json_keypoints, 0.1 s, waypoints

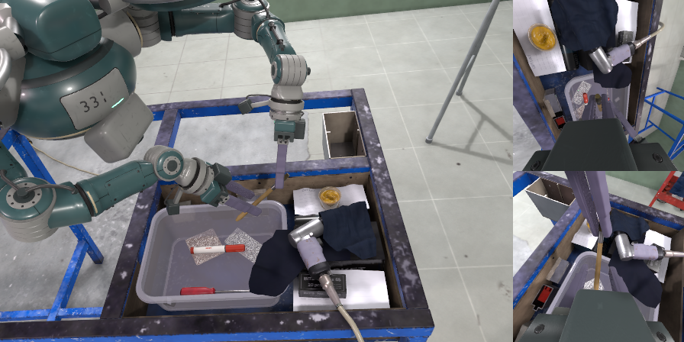R 368 126 185, 31 55 -78, 87 -50 0, 40. L 400 185 221, 15 -41 -90, 61 -68 41, 10. Camera 816 -241 850, -53 47 -70, 74 67 -11
{"right": {"points": [330.2, 60.5, 278.2, 342.0, 141.0, 185.1, 393.8, 111.0, 184.9]}, "left": {"points": [381.2, 234.7, 329.3, 408.7, 175.2, 227.7, 390.4, 195.8, 215.2]}}

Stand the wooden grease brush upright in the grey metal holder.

{"right": {"points": [315.9, -9.0, 314.9, 323.0, 48.7, 205.7, 371.3, 13.3, 206.6]}, "left": {"points": [377.8, 291.6, 356.7, 419.4, 266.6, 246.5, 408.7, 282.4, 240.7]}}
